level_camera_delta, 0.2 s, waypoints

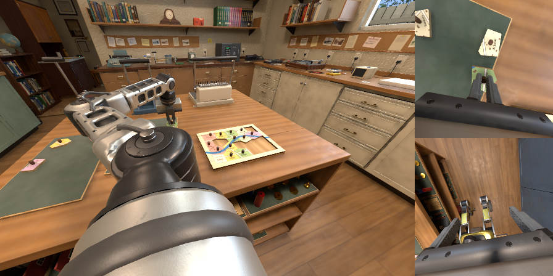R 300 72 -152, 0 100 0, 31 0 -95, 110. L -184 335 630, -8 97 25, 95 0 31, 12. Base. Head 72 35. Camera 403, 0 57 82, 100 0 0

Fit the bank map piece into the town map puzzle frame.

R500500500 L541489484500500500489
